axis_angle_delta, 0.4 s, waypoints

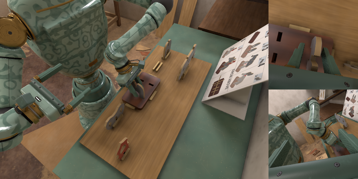R 413 -212 318, -9 99 -7, 96 7 -26, 110. L 475 8 81, 47 8 -88, 16 -99 0, 40. Camera 771 -308 681, -42 41 -81, 75 66 -5

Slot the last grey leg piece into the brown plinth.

right position: 0.0 0.0 0.0; rotation: -0.22 -0.95 0.21 0.1
left position: -2.4 0.9 7.3; rotation: -0.03 0.03 1.00 4.7
